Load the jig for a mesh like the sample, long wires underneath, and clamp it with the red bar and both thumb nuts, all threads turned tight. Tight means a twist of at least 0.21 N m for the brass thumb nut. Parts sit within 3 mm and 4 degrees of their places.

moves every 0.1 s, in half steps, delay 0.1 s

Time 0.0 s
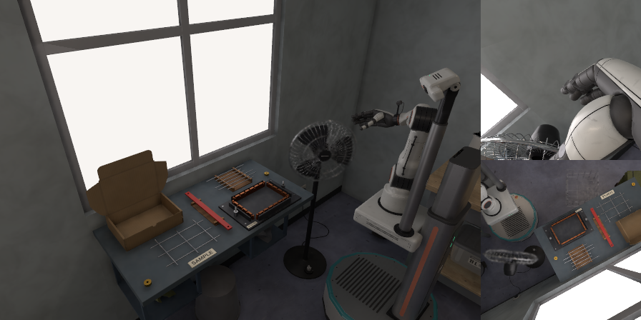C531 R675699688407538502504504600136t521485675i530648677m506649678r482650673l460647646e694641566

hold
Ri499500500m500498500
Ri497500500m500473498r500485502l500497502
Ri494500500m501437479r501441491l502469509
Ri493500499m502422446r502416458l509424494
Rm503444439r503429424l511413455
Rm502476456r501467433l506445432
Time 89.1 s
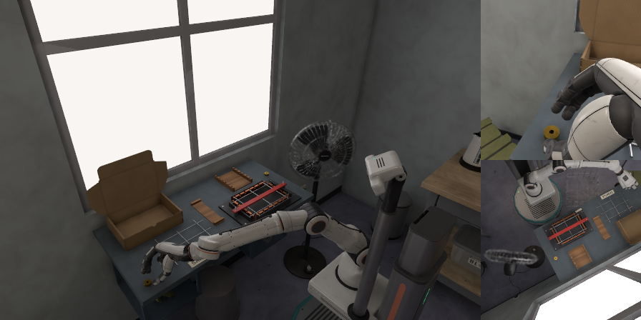C531 R413764468446579473436481574043t521534676i533599678m509599678r486557594l469555585e572713492

hold
R502496500
hold
R502496502
hold
hold
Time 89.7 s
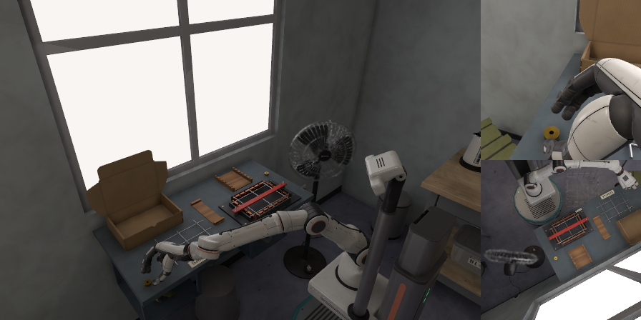C531 R413764468446579473436481574043t521534676i533599678m509599678r486557594l469555585e572713492

hold
R493514494
R484530490500500502500
R480534487
R485522493
R493510496
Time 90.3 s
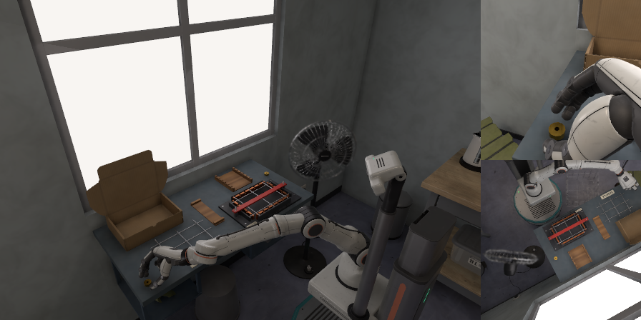C531 R409770466445579473436481574043t521534676i533599678m509599678r486557594l469555585e568718491

hold
hold
Rt499501501i500497500m500497500
Rt499507501i500491500m500491500
Rt499511501i500487500m500488500
Rt499512500i500494500m500493500
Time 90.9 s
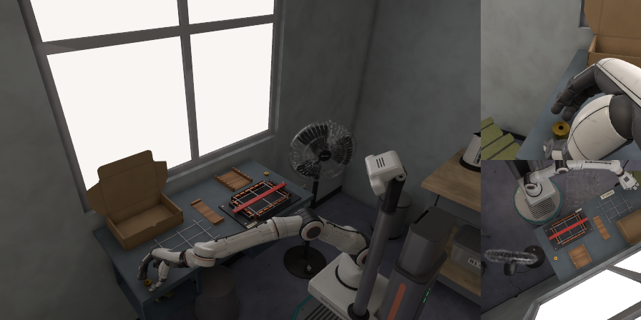C531 R409770466445579472436481574034t522538677i533593678m509593678r486557594l469555585e567718490

R502498500t499505500i500494500m500500499
Rt500505498i500497499m500497499r500500499l501500499
Rt501513496i499492498m500490497r500500496l501501497
Rt501514496i499493498m500489497l501501496
Rt500508497i500497499m500492497r500500496l501501496
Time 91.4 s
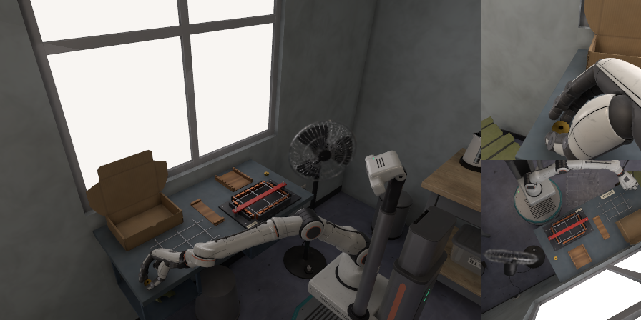C531 R409771466445579473436481574018t523547676i533582677m509589678r486557592l470556583e567718490

Rt498508498m500492497r500500496l501501496
Rt498506498r500500496
Rr500501496l500501497
Rt498507498r500501496l500501497
Rr500501496l500501497
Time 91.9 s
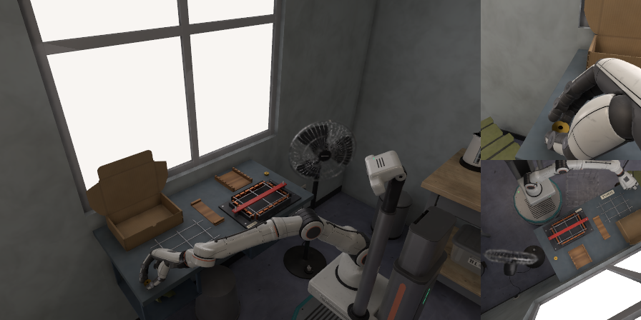C531 R409771466445579473436481574018t523546676i533581676m509589678r486557586l470557578e567718490

hold
Rr500501496l500501497
R502494500t498507498m499493497l500501497
R504480501i500501500r499501497
R508466508500498500500r499502499
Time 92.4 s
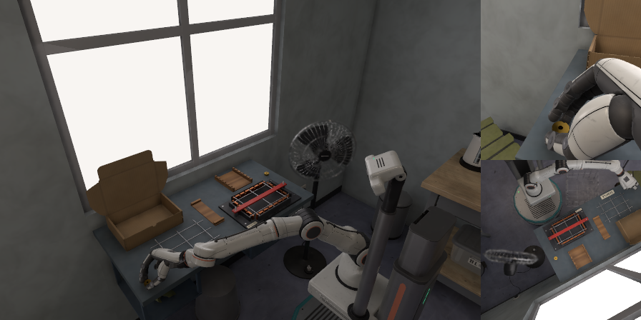C531 R409770466445579473436481574018t523546676i533581676m509589678r486559581l469559573e567718491

R526458530498494498500
R547460556499492496500t499509498i500499500r500502499
R562466573497492495500t499512497i499497500m500491497
R570476581497490495500t499515496i499496499m500490497
R571484586499490496500t499516495m500489496
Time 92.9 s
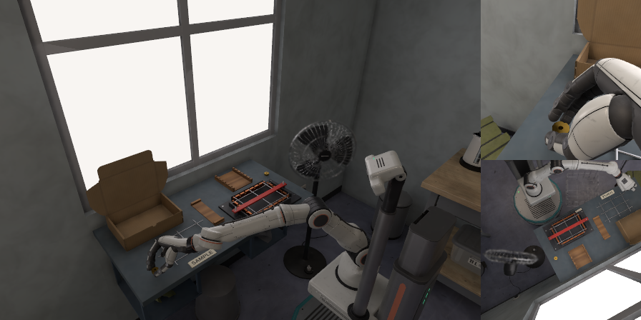C531 R419761479449580468431484571016t523547676i533580676m509589678r486561579l469559572e581703500

R571486584499492496500i500498499
R573488586499492494500i500498500m499487495
R571490584499492494500t498514496
R571490584501494494500t498513496m500488495
R573490584501494496500t498511497i500501500m500489496
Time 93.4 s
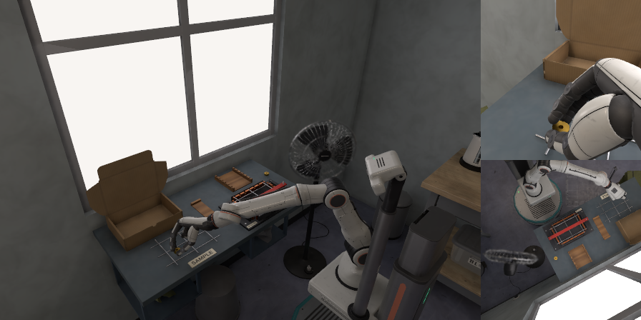C531 R438758502454581464426486566013t523548676i532576676m508589679r486561579l469559572e598691510

R576488583501494496500t497510497i500502500m500490496
R574488582501494496500t497508498i500503501
R573486584500494498500t497507498m500491497
R574486582500494498500
R574484582500494500500
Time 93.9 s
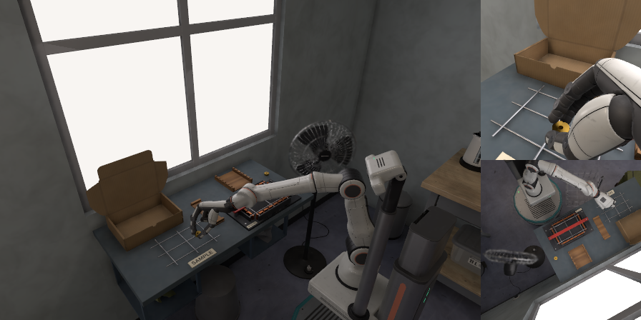C531 R458755524456582463422487562016t522547676i532579677m509589679r486561579l469559572e615686514

R572484582502494500500t498507498i501501500
R574484582502494500500m500492497
R574484582502494500500t498507498
R574484582502494502500m500492497
R572484582500494502500t498508498
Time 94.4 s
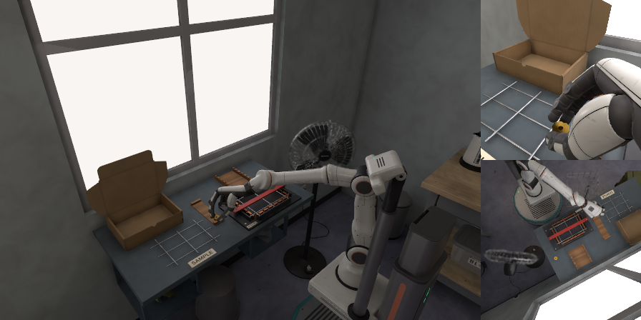C531 R477751547456581461420484558017t522546677i533580677m509589679r486561579l469559572e627684514

R574486582499494504500m499491497
R570492579501494504500t499509498
R557504564502496502500
R539516544500496502500
R520514521
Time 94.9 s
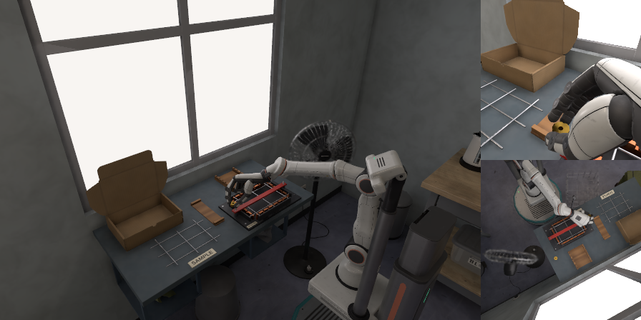C531 R495749567454579460418480554017t522546677i533580677m508588679r486561579l469559572e630684514

Rt499508498m500493497
Rt498507498
Rt498504499i500502501m500494498r499500500
Rt499503499i500503501m500496498r500500502l501499502
Rr500499504l501499503
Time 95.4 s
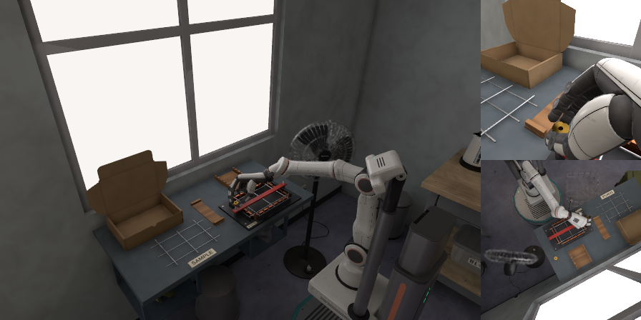C531 R496751568455579459418481553019t521545677i533581677m509588678r486561580l469559572e630684515

R502500500r500499504l501498504
Rt499505499r500499503
Rt500506499i500499500m500495499
Rt500507498r500500499l501501500
Rm500495498l500501499
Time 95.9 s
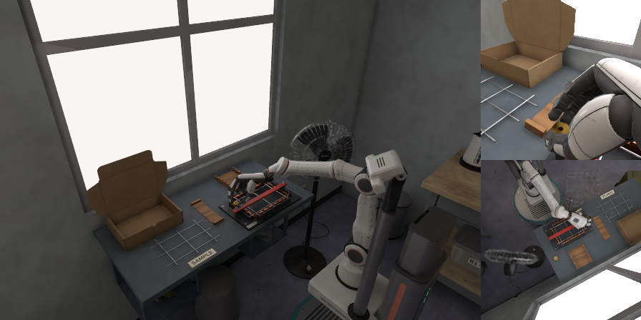C531 R496751568455579459418481553020t521544677i533583678m509588678r486559584l469557576e630684515

Rt499506499
R502504500502500498500t499504499
R502510500t499505499l501500500
R500514500502500498500
R500516500
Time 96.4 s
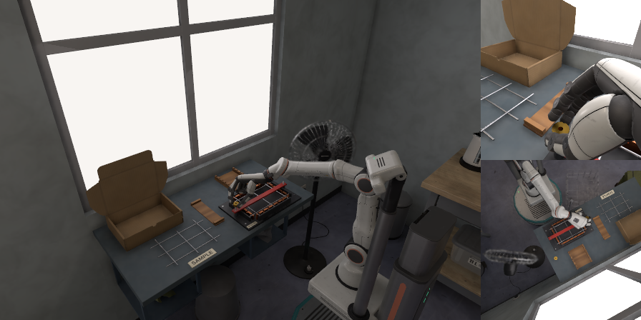C531 R496753568456580460418481553019t522544677i533582678m509588678r486559583l469558576e629684515

R502518498m500496499r500500501l501500501
R502518498
R502514500t499505499i500501500
hold
Rt499504499r500500501l500499501
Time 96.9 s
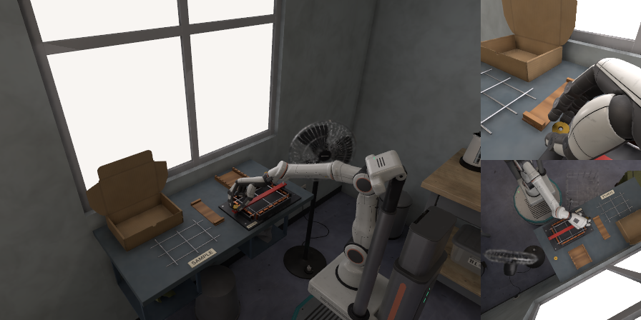C531 R496757568456581461417481553020t522545677i533582678m509588678r486559584l470558576e628684516

Rt499505499m500495498
Rt499506499i500499500m500494498r499500499l500500499
Rt500503499m500497499r500500499l500501499
Rt500499500i500501500m499500500
Rm500501500
Rt500498500i500503500m500502500
Rt500498500i500503500m500502500
Rt500497500i500503500m500503500
Rt499493500i500510501m500507500r500499503l500500502
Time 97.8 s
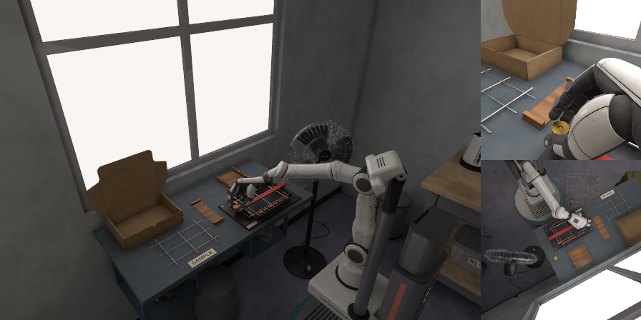C531 R496758568456581461417481553025t522542677i533585678m509591679r486559584l469558576e628684516

Ri500511500r499501505l500500504
Rm500504499r499500505
Rr500501504l501497505
Rr500500503l501498504
Rr500500502l501498504
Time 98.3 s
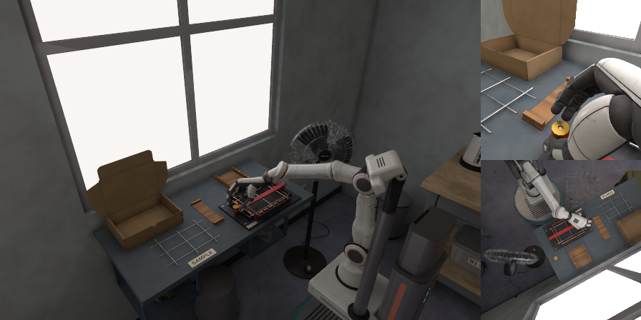C531 R496758568456581461417481553040t521536677i533597678m509597678r486559590l469556582e628684516

Rr500499502
hold
Rr500499501
Rr500499501
R500498498505502497500r500499501
R501498496508502490500r500499501
R501498496514504483500
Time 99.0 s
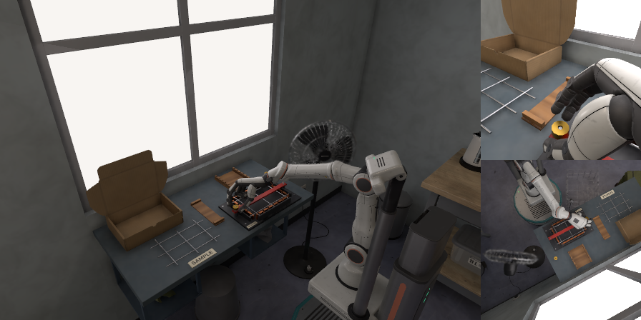C531 R496758568457582463417481553040t521536677i533597678m509597678r486558593l470555585e629684515

R501498496519504480500
R499496496522504476500
R499496496522504474500
R499496496522502476500
R499496496522502476500
